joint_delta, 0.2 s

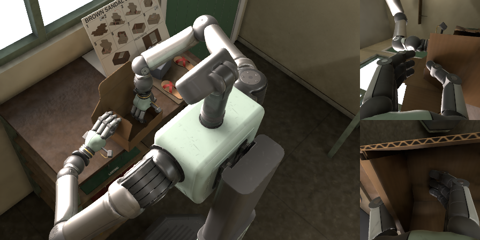R joints 84 32 -112 101 -69 -11 65, 475 -175 861, 0 -6 -100, -6 100 -6, 53, tips 0 -42 145, 23 27 145, 0 29 145, -23 28 145. L joints 24 42 -58 91 -16 54 35, 460 9 1011, 5 -96 28, 2 -28 -96, 24, tips 0 23 146, 23 -19 146, 0 -19 146, -23 -19 146. Torso joints 816. Base. Camera -274 608 2348, 34 -47 -81, -74 -67 8

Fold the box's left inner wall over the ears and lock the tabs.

R494488494489498496502501t500502500i500503501m500502501r500504502 L502498500496499501501507t500506502i500499500m500499500r500499500 B500500500
